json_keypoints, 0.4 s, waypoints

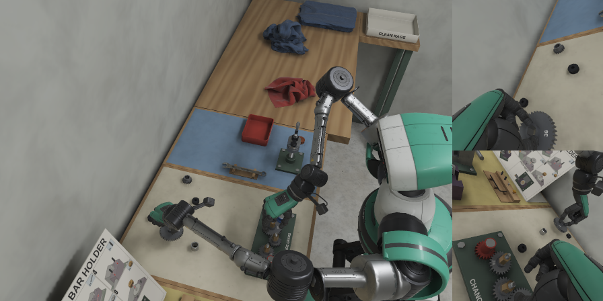R 382 53 87, 0 1 -100, 85 53 1, 19, tips 15 22 124, 15 71 125, 6 43 73, -10 40 65, -21 39 58. L 696 135 71, 1 0 -100, -72 69 -1, 6, tips 15 -32 124, 16 -62 125, 6 -44 69, -10 -40 61, -21 -40 55. Base. Camera 374 826 1142, 16 -70 -70, -96 -26 4
{"right": {"points": [382.1, 51.5, 206.7, 365.6, 42.1, 86.6, 399.0, 63.0, 86.8], "thumb": [14.7, 22.3, 124.2], "index": [15.4, 70.8, 125.4], "middle": [6.3, 42.8, 72.9], "ring": [-9.9, 40.4, 65.2], "little": [-21.5, 39.1, 57.6]}, "left": {"points": [694.8, 134.8, 190.7, 686.6, 143.9, 70.6, 705.3, 126.1, 70.7], "thumb": [14.9, -31.8, 123.9], "index": [16.1, -61.8, 125.3], "middle": [6.3, -43.6, 69.1], "ring": [-10.0, -40.1, 61.2], "little": [-20.6, -39.6, 55.0]}, "base": [0.0, 0.0, 0.000]}

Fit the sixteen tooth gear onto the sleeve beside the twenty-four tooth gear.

{"right": {"points": [463.7, 9.7, 220.8, 446.7, 1.8, 100.7, 481.4, 19.8, 101.0], "thumb": [14.7, 22.5, 124.2], "index": [15.3, 70.5, 125.4], "middle": [6.1, 43.7, 74.0], "ring": [-9.9, 40.4, 65.4], "little": [-21.5, 39.1, 59.6]}, "left": {"points": [635.3, 119.8, 229.0, 629.4, 128.0, 109.0, 641.6, 112.2, 109.0], "thumb": [17.0, -51.0, 117.1], "index": [18.9, -42.4, 118.2], "middle": [6.3, -43.6, 66.1], "ring": [-9.9, -41.1, 57.6], "little": [-20.6, -39.6, 53.0]}, "base": [-0.1, -0.1, 0.000]}
